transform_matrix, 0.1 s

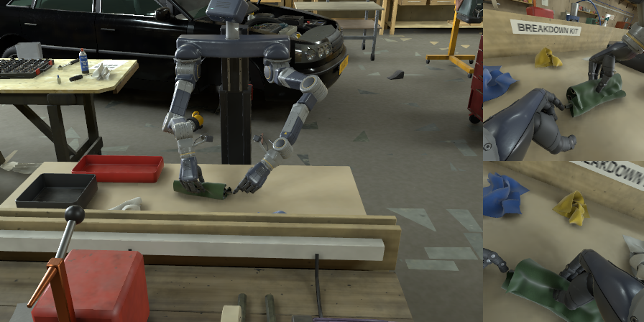R 660 -87 858, -23 32 -92, 96 -10 -27, 10, tips 15 23 125, 21 49 125, 4 48 126, -13 50 121, -28 50 109. L 614 55 845, -19 -65 -74, -96 28 0, 36, tips 15 -11 124, 15 -82 125, 6 -43 74, -10 -40 66, -21 -39 60. Base. Camera 2276 159 1744, -90 -5 -43, -5 100 -1
right matrix: 0.181 0.956 -0.230 0.660 0.942 -0.101 0.319 -0.087 0.282 -0.275 -0.919 0.858; gripper: 0.010; thumb: 0.015 0.023 0.125; index: 0.021 0.049 0.125; middle: 0.004 0.048 0.126; ring: -0.013 0.050 0.121; little: -0.028 0.050 0.109
left matrix: -0.204 -0.961 -0.187 0.614 -0.710 0.277 -0.647 0.055 0.674 0.000 -0.739 0.845; gripper: 0.036; thumb: 0.015 -0.011 0.124; index: 0.015 -0.082 0.125; middle: 0.006 -0.043 0.074; ring: -0.010 -0.040 0.066; little: -0.021 -0.039 0.060
base: 0.000 0.000 0.000

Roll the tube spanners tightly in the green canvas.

right matrix: 0.181 0.957 -0.229 0.660 0.942 -0.102 0.318 -0.087 0.281 -0.273 -0.920 0.856; gripper: 0.000; thumb: 0.016 0.038 0.123; index: 0.020 0.042 0.123; middle: 0.004 0.044 0.124; ring: -0.012 0.049 0.121; little: -0.027 0.050 0.109
left matrix: -0.204 -0.961 -0.186 0.615 -0.711 0.276 -0.647 0.054 0.673 0.000 -0.739 0.845; thumb: 0.015 -0.012 0.124; index: 0.015 -0.083 0.125; ring: -0.010 -0.040 0.067
